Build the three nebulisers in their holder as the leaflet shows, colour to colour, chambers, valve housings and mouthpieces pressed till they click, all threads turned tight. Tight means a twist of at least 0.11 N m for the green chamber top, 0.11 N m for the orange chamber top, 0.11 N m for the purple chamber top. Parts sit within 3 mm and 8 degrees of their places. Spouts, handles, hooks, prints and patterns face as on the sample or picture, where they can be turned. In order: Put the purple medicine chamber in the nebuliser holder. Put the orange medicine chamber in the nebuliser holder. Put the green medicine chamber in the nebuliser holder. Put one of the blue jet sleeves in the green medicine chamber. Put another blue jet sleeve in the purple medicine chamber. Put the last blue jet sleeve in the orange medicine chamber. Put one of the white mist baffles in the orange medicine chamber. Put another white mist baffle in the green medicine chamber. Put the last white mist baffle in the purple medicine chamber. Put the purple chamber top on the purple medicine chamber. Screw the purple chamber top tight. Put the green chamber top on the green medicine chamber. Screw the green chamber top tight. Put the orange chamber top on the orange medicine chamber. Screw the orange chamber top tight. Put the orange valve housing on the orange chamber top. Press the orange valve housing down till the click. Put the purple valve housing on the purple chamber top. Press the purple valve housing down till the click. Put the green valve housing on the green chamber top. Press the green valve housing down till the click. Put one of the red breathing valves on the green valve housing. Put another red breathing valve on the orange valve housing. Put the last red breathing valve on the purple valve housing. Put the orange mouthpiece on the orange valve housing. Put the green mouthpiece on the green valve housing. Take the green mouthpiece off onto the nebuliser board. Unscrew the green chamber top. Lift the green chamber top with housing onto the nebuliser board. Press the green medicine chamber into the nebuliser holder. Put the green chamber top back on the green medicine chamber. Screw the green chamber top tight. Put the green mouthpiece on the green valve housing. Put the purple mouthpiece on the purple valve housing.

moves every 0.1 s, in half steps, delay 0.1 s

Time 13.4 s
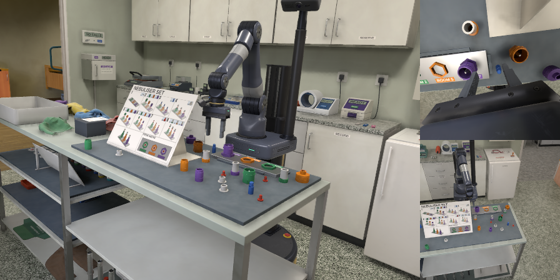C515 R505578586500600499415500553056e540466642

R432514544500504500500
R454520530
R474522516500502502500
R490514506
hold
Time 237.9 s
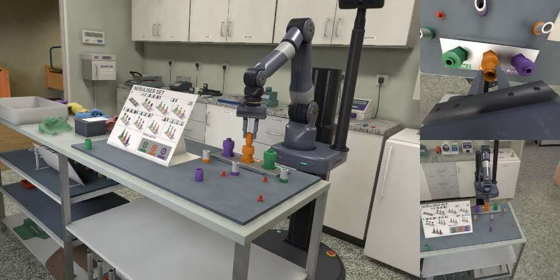C515 R540572559500600500406500533028e590465607

R500500502500530500500
R500500502500528500500
R500502500500528500500
R500502500500528500500
R500500502500530500500
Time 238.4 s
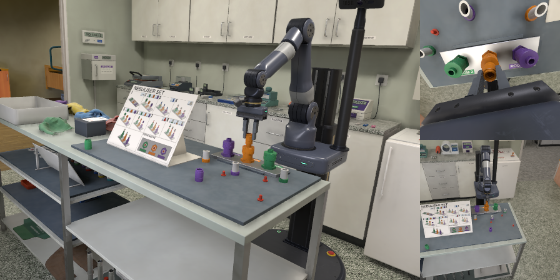C515 R540573559500600501418499557028e590465606

R500500502498530500500
R500502502498526500500
R500502502500516500500
hold
R502498500
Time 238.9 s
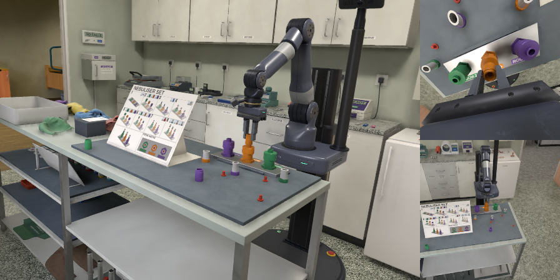C515 R540573559500600500432500573028e590465606

hold
R500500500
R500508502
R500514502
hold
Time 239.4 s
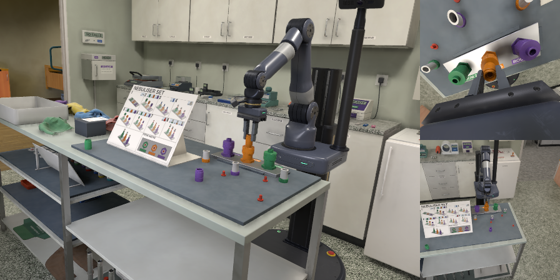C515 R541574559500600500432500573028e589465606

hold
hold
R500500502500500500510
R500500502500500500509
hold
hold
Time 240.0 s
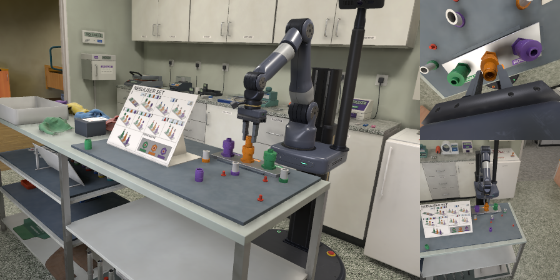C515 R541575559500600500432500573037e589465605

R500492500
R500478500
R500470500
R500472502
R500478500
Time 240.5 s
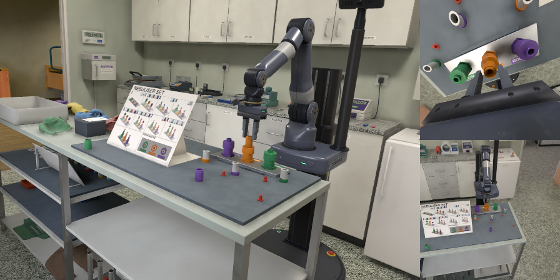C515 R541571559500600500432500573037e590464607

hold
hold
hold
R500500502500500500474
hold
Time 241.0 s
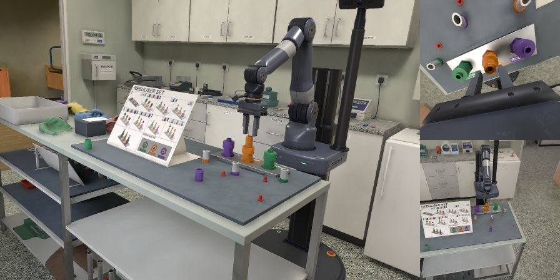C515 R541569559500600500432500573037e592464608

hold
hold
hold
hold
R500502502
R500508502
